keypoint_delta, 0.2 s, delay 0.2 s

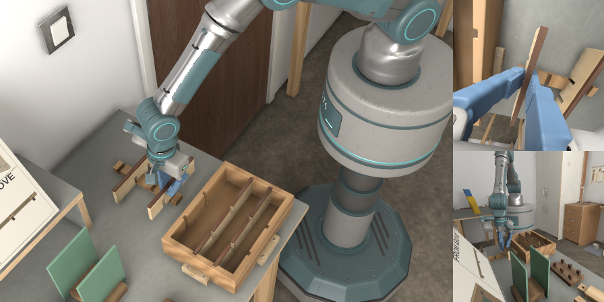R -143 1088 766, -1 100 1, -84 -1 54, 8. Base. Camera 1151, 0 78 63, 100 0 0

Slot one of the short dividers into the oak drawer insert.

R513427494496499507507500494 B500500500
